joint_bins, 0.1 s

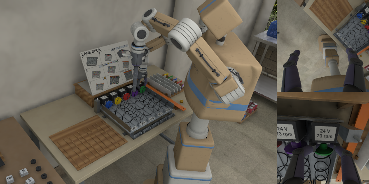R joints 57 57 -91 67 -58 -3 -126, 331 -491 70, -4 3 -100, -71 -71 0, 16, tips 0 -15 145, 0 18 146. L joints 136 3 -116 82 -76 48 -106, 394 111 495, 0 0 -100, 0 -100 0, 126, tips 0 75 146, 0 -74 147. Torso joints 722. Base. Camera 410 1135 1105, -3 -83 -55, -100 -2 9

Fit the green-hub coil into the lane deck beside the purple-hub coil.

128 128 128 128 128 128 128 2 128 122 133 128 136 137 128 128 128 128 128 128 128 255 128 128 128 128 128 128 128 128 128 128
